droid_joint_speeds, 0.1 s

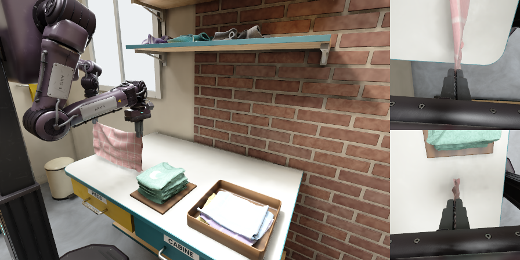R joints -24 -4 -3 128 -18 -105 -71, 314 -178 218, -2 0 -100, -100 0 2, 2. L joints 71 53 -101 123 -75 -23 69, 314 182 218, -2 0 -100, -100 0 2, 2. Torso joints 943. Base. Camera -250 -861 530, 79 53 -32, 56 -83 1

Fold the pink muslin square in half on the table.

[-0.02, 0.00, 0.00, 0.01, 0.00, 0.01, 0.00, 1.00, 0.00, 0.01, 0.00, 0.02, 0.00, -0.02, 0.01, 1.00, 0.000, 0.000, 0.000, 0.00]
